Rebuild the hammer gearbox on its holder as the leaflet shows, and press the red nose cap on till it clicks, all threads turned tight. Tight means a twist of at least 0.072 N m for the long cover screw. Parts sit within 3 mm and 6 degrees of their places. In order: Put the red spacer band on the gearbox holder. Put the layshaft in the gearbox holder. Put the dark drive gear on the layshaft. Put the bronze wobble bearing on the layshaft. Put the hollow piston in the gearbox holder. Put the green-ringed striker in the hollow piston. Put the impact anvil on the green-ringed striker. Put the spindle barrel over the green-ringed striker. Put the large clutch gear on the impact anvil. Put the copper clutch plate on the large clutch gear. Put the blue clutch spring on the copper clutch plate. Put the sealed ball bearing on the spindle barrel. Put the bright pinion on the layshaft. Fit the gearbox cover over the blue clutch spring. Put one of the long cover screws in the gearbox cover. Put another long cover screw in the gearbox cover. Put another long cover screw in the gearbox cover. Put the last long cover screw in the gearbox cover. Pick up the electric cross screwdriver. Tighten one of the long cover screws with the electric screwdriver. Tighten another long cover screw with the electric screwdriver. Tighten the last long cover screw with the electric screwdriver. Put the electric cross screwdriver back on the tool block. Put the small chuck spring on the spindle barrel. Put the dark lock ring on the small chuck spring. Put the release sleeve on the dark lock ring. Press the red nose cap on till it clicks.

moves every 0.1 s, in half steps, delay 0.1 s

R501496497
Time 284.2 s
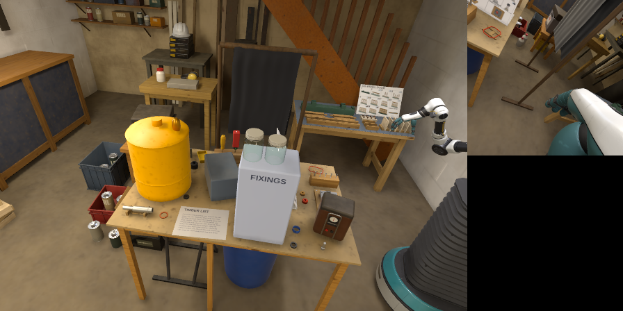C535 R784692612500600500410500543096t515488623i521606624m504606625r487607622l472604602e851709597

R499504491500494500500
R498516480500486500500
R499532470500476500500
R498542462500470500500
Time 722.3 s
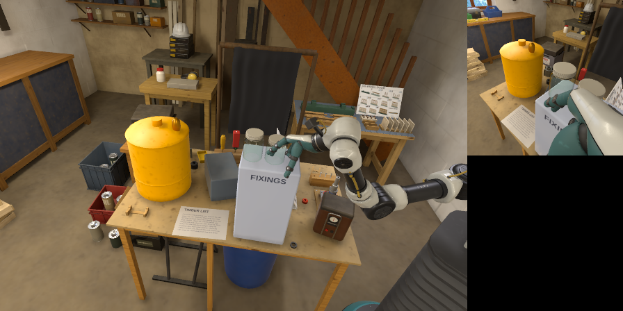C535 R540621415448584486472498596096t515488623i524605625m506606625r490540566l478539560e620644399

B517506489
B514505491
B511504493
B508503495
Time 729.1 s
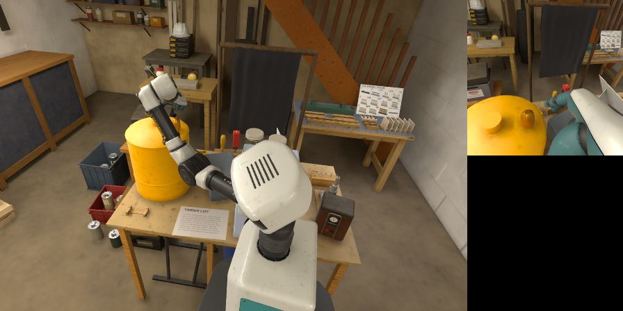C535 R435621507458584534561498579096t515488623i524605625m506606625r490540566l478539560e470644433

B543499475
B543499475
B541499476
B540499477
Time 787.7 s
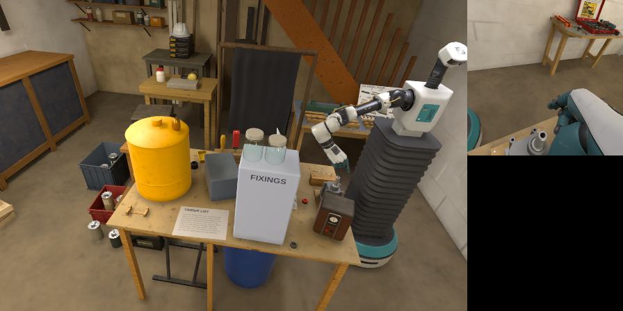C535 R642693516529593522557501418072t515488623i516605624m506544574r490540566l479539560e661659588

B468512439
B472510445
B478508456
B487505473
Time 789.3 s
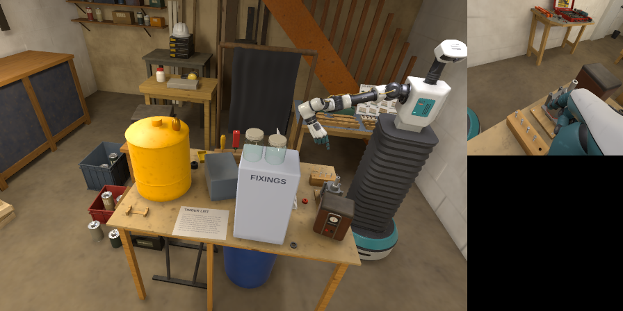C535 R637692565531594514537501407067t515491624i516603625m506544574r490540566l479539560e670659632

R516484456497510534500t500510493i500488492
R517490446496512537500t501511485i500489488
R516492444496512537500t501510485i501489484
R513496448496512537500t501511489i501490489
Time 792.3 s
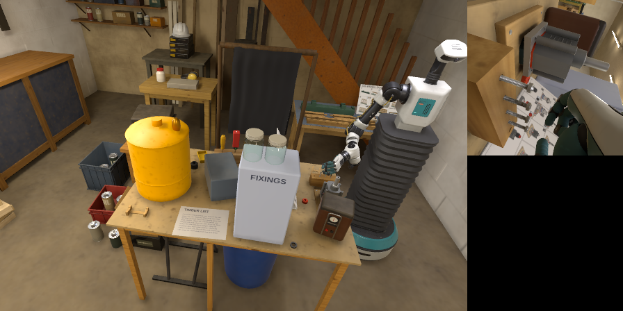C535 R641730550411543517481500402010t518529607i518565608m506543574r490540566l478539559e721711637

hold
hold
hold
R501516502
R501536502501502502500
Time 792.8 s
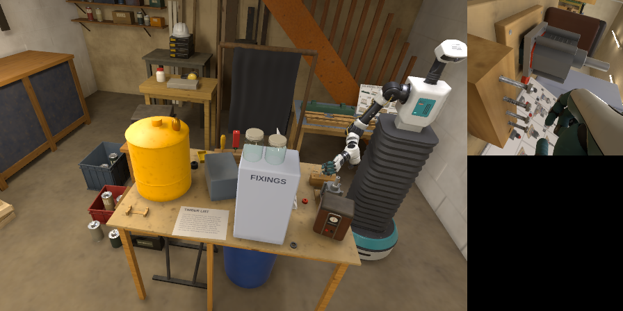C535 R641731550411542517481500402010t518529607i518565608m506543574r490540566l478539559e721711637

R501544502
R503536501
R503520501
hold
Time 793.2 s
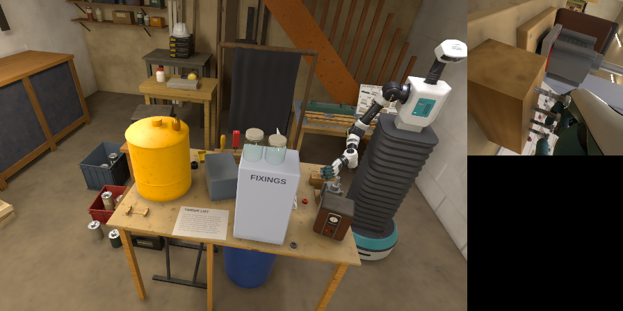C535 R641739551411542518480500402010t518529607i518565608m506543574r490540566l478540559e722711636

R502498499
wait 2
Rt500505500i501495500
hold
Ri500495500
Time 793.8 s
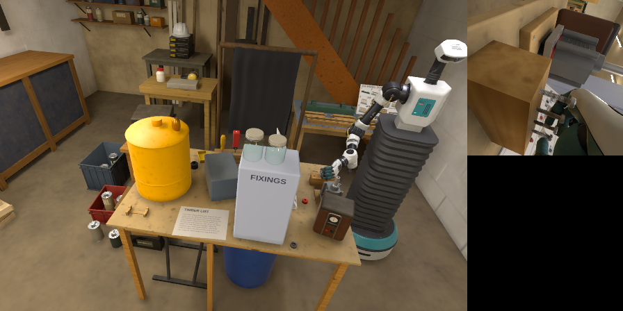C535 R641740551411542518480500402006t518532607i518562608m506543574r490540566l478539560e723711636

Ri500495500
Rt500501500i500495500
Rt500502500i501495500
Rt500503500i501495500
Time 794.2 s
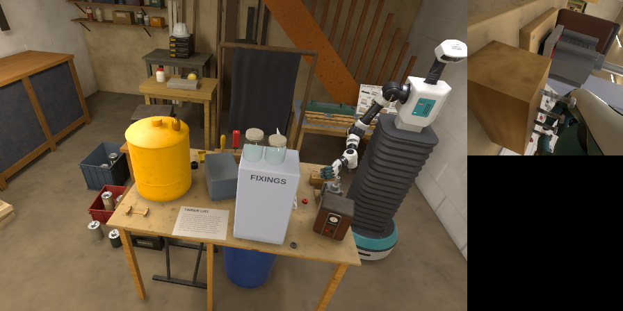C535 R641740551411542518480500402000t518535607i519556608m506543574r490540566l478539560e723711636

Rt500503500i501495500
Rt500503500
Rt500503500
R502490499t500500499i500499499
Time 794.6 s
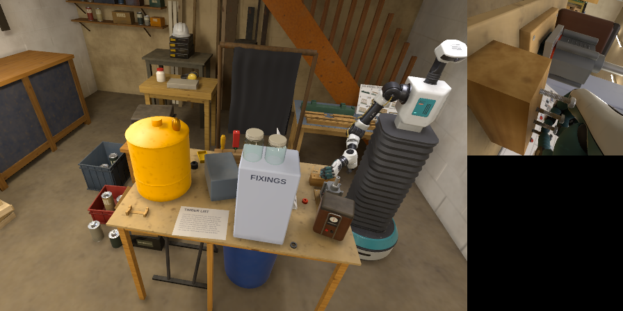C535 R641740551411542518480500402000t518538607i520552608m506543574r490540566l478540559e723711636

R502476499t500502497i500496497m500500499r500500498l501500499
R502464499t500505496i501494496m500500497r500500497l501500497
R502456499r500500497
R502456499m500500497r500500497l501500497
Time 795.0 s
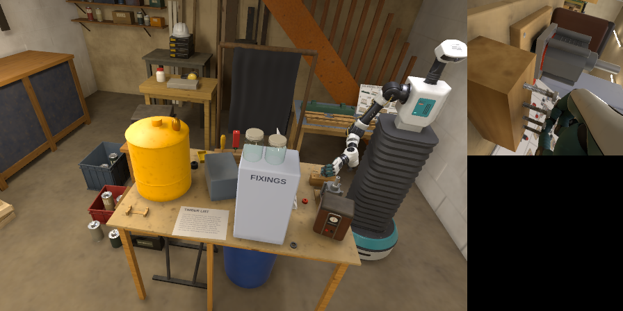C535 R641735551411542518480500402000t518537606i519551608m506543572r490540564l479540558e722711637

R502458499m500500497r500500497
R502470499m500500497r500500497l500500498
Rm500500497r500500497l500500498
R502494499
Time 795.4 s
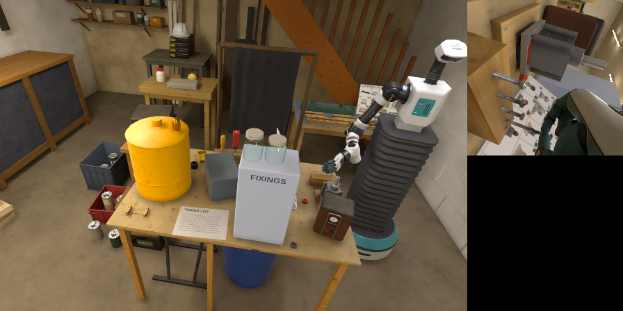C535 R641728551411542518480500402000t518537606i520551608m506544568r490540561l479540555e720710637

Rm500500497r500501497l500501498
hold
R503500501m500500497l500501498
R503510501
R502524499m500501498r499501499l500501499
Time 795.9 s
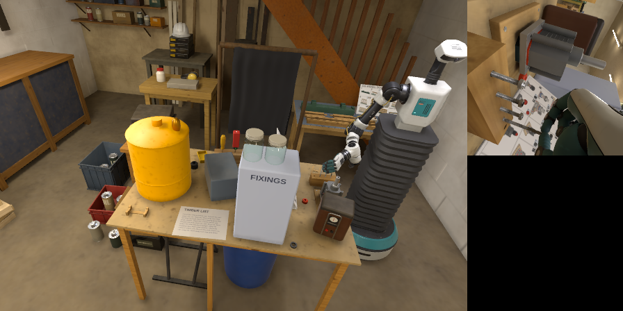C535 R641728551411542518480500402000t518537606i520551608m506544565r490541558l479541552e720710637

R502536499
R502540499
R502536499r500502499
R502528499
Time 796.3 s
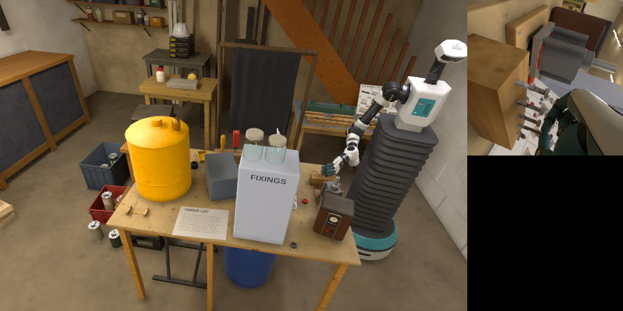C535 R641735551411542518480500402000t518537606i520551608m506545563r490541557l478542551e722711637

R503516501
hold
hold
hold
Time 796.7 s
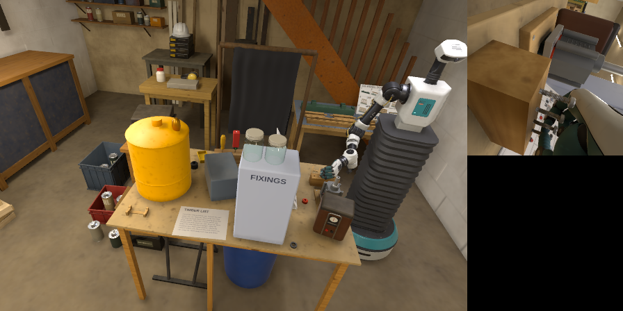C535 R641739551411542518480500402000t518537606i520551608m506545563r490543556l478542551e723711636

Rt500503499i500497498
Rt499500500i500499500
Rt500498500i500502500
Rt500495501i500505500
Rt500492500i499512500m500499503r500499502l500499501
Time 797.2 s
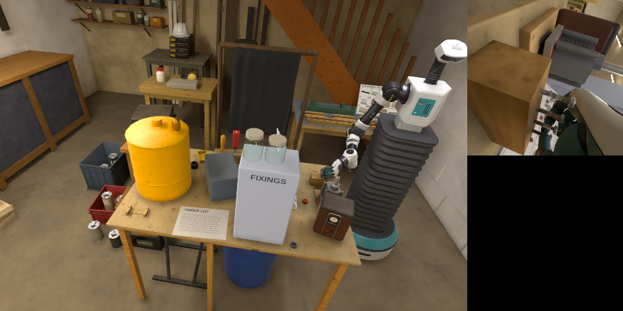C535 R641739551411542518480500402000t517536606i520552608m506545563r490543556l478542551e723711636

Rt500496500i499510500m500500506r500500504l500500503
Ri499506500m500498507r500499503l501498505
Rm500500506r500498506l500499503
Ri499500500m500500505r500498505l501498504
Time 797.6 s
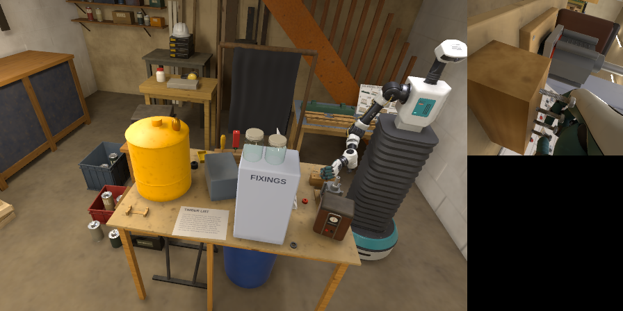C535 R641739551411542518480500402006t517531606i519563608m506543570r490542560l478540555e723711636

R503498498r500499505
Rm500500502r500500502l501499503
Rr500500502
hold
Rm500500501
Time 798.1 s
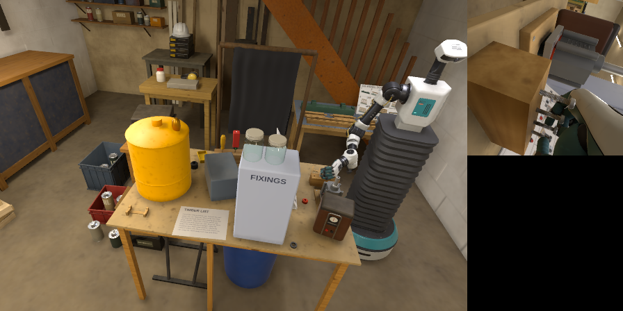C535 R641740551411542518480500402006t517531606i518563608m506543574r490540566l479539559e723712636

hold
Rt500505500i501495500
hold
Ri501495500
Ri500495500
Rt500501500i500495500
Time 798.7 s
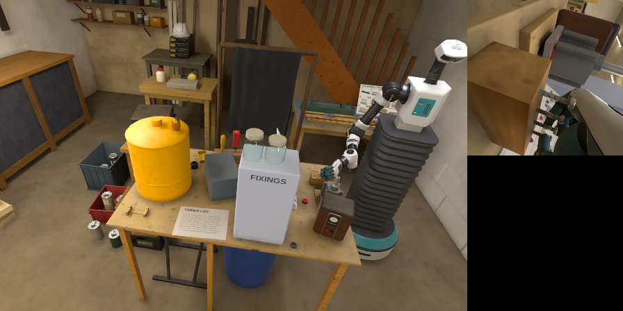C535 R641740551411542518480500402000t518536606i519558608m506543574r490540566l479539559e723712636

Rt500501500i500495500
Rt500502500i501496499
Rt500503500
R502494499t500504500
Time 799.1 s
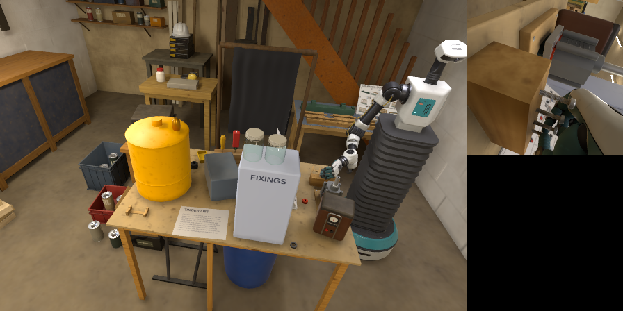C535 R641740551411542518480500402000t518537606i519552608m507543574r490540566l479539559e723712636

R502482499t500501499i500498499m500500499
R502470499t501503497i501495497m500500497r500500497l500501498
R502460499t501505496i501494497l501500497
R503456501m500500497r500500497l501500497
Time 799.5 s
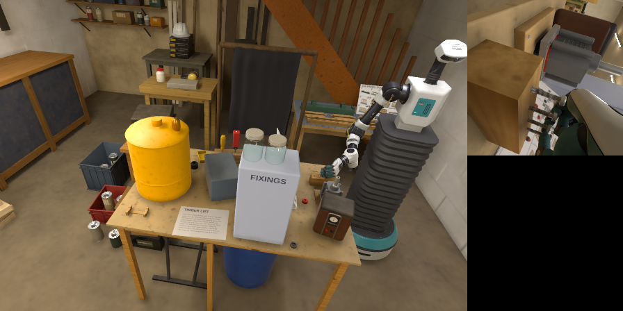C535 R641737550411542518480500402000t518539606i520551607m507543573r490540565l479539559e722711636

R502456499t500505498i500496498m500500497r500500497l501501497
R502464499m500500497r500500497l500500498
R502478499m500500497r500500497l500500498
R502490499m500500497r500500497l500500498
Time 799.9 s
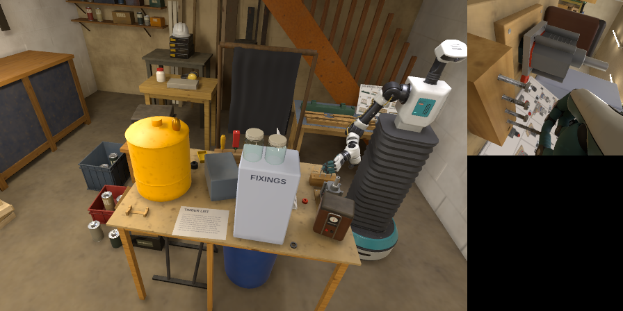C535 R641729551411542518480500402000t518539606i519550607m507543569r490540561l479540555e721711637

Rm500500497l500501498
Rm500500497r500501497l500501498
Rm500500497
R502486499t500503499i500498499l500501498
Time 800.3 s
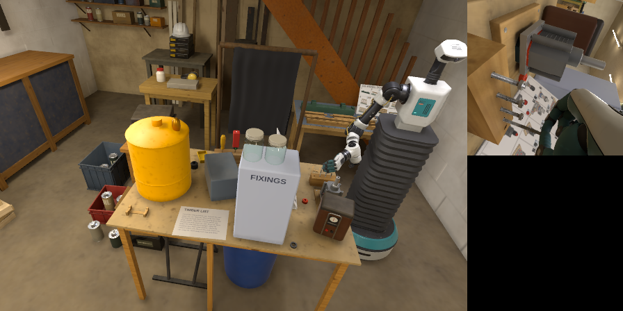C535 R641728551411542518480500402000t517539606i519550607m507543565r490540558l479540552e720711637

R502466499t500502499i500499499m500501500r499502500l500501500
R501446497500492500500t500501499m500501502r499501501l500500502
R500438493500480500500i500499499m500500503r500500502
R500438488500472500500r500500502l501499502
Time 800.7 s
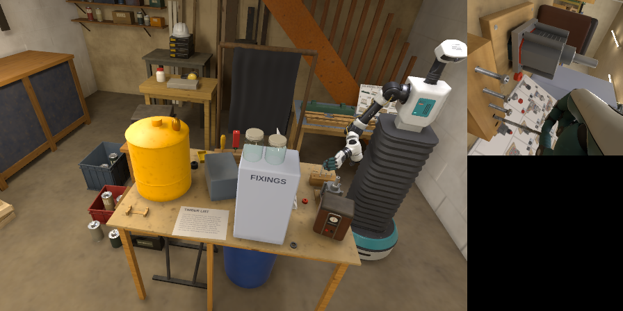C535 R641722550411542516482500402000t517539606i519551607m507544564r490542557l478541552e718710638

R500440484500466500500m500500502r500500502
R499442479500464500500l501500501
R499446475500462500500l500500501
R498458469500462500500
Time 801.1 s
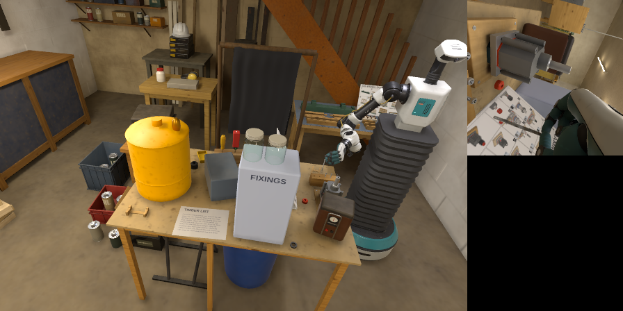C535 R641710547409542495505500400000t517539606i519551607m507544567r490542560l479540554e706701647

R495466461500462500500
R494476455500462500500
R493486449500462500500
R491492445500462500500
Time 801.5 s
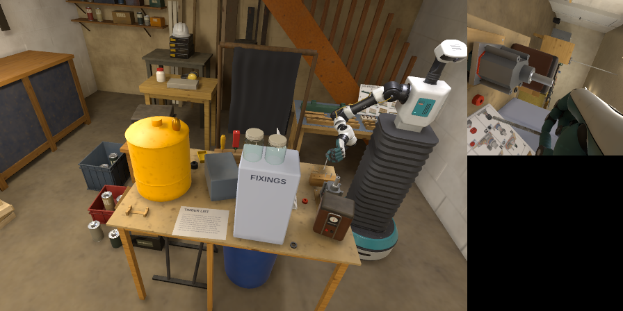C535 R640704538414542471532500405000t517539606i519551607m507544567r490542560l478540555e693690650

R490496443500464500500
R491502445500464500500
R494514450501464497500
R495518456499466498500
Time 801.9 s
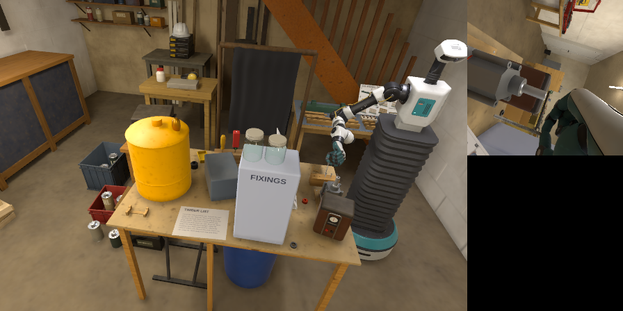C535 R638703526424542450556501417000t517539606i519551607m507544567r490542560l478540555e689689643

R497518467500472500500t500502499i500498499
R500514477500480500500
R503506489
hold
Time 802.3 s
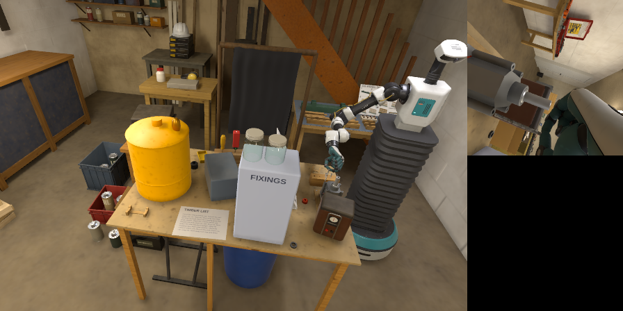C535 R637707518436542436571500429000t517539606i519551607m507544567r490542560l478540555e687688636

hold
R503496501
hold
hold
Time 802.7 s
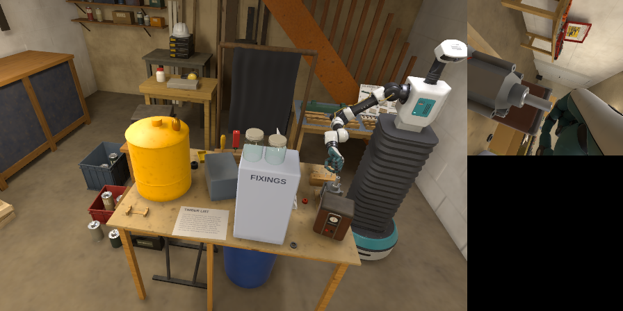C535 R637708518437542435571500430000t517539606i519551607m507544567r490542560l478540555e687687635

hold
hold
hold
hold
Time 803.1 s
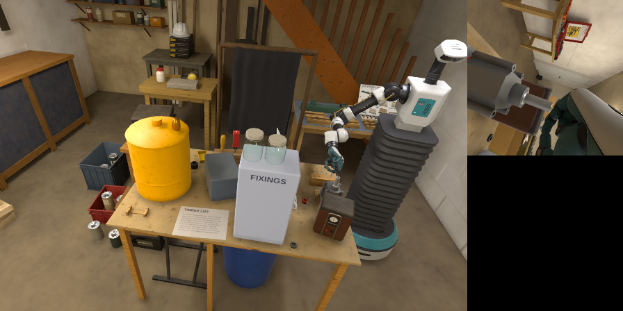C535 R637708518437542435571500430000t517539606i519551607m507544567r490542560l478540555e687687635

hold
hold
hold
R516484495506500494500m500500501
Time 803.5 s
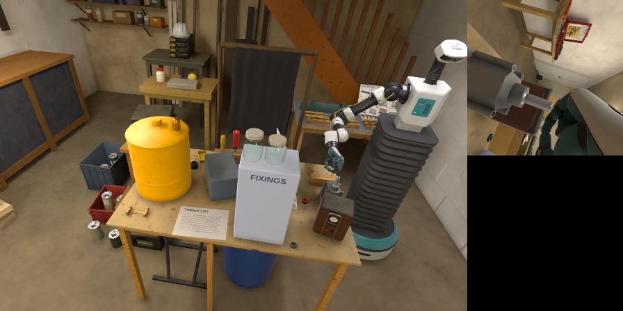C535 R637708518437542435571500430000t517539606i519551607m507544567r490542560l478540555e687687635

R532474488513500490500t501500500i500501500m499500502r500499501l501500501
R561472478519500484500t500496501i499507500r500499503l501499502
R583478471523500479500t500492502i498512501m500501504r500498504l501498503
R588482476526500477500t500492502
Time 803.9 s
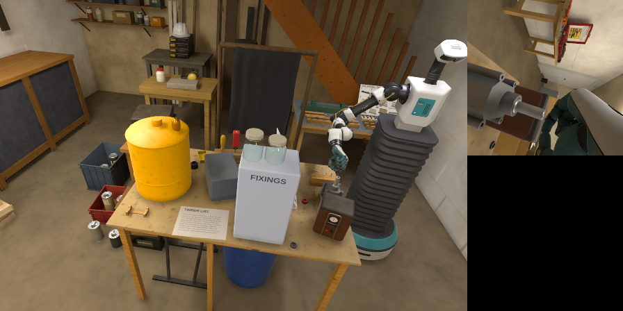C535 R643705515440551439572501430000t517538606i519553607m506544569r490541561l479540556e688689632

R579486483528500476500t500495500i499506500m500500502r500500502l500500502
R554488505528500476500m500500502r500500502
R531490528525500476500i500501500
R501492556525500476500r500500501l500500501
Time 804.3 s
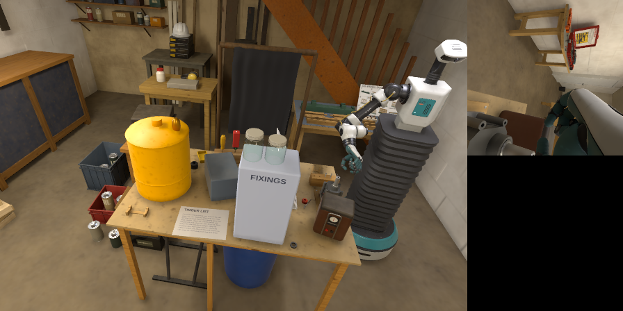C535 R659703513450571451572502430008t517531607i518563607m506544572r490540565l479539558e693694620

R480496575527500475500m500499501
R465496586528500476500
R461498591526500477500
R458498593525500476500
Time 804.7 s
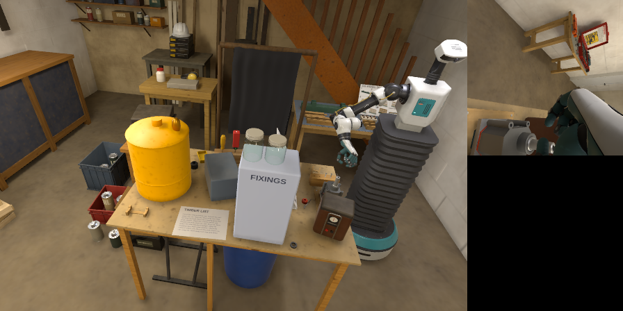C535 R656703527463586466572503431008t517530607i518564608m507544574r490540566l479539559e681681630

R458498590525500476500
R458498590526500477500
R458498590526500477500
R458498590525500476500
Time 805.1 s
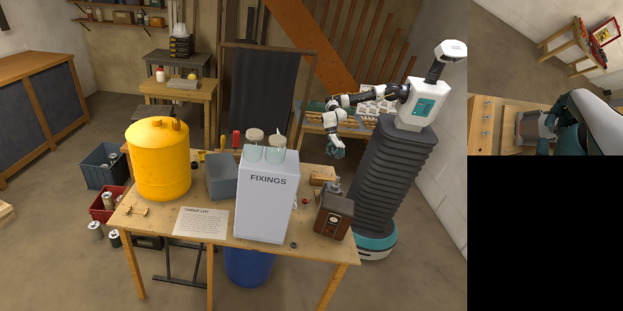C535 R647704547478596483573504431008t517530607i518564608m507544574r490540566l479539559e672660642

R461502586525500476500
R471510564522500482500
R485516537516500488500
R496512516509500492500
